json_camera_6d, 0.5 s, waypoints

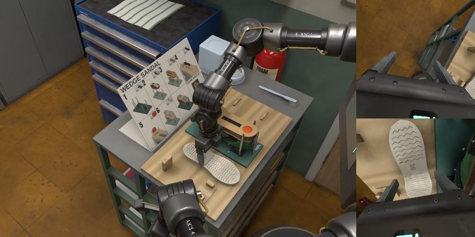R 119 135 1258, 9 71 70, 62 -59 52, 94. L -68 317 966, -36 50 79, 40 -68 61, 98. Base. Camera 1096, 0 -67 -74
{"right": {"position": [0.119, 0.135, 1.258], "rotation": [-0.780, -0.387, 0.492, 0.620, -0.587, 0.520], "gripper": 0.094}, "left": {"position": [-0.068, 0.317, 0.966], "rotation": [-0.845, -0.533, -0.043, 0.400, -0.683, 0.611], "gripper": 0.098}, "base": [0.000, 0.000, 0.000]}

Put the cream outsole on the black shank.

{"right": {"position": [0.119, 0.155, 1.280], "rotation": [-0.778, -0.393, 0.490, 0.623, -0.583, 0.521], "gripper": 0.056}, "left": {"position": [-0.068, 0.317, 0.966], "rotation": [-0.845, -0.533, -0.043, 0.400, -0.683, 0.611], "gripper": 0.098}, "base": [0.000, 0.000, 0.000]}
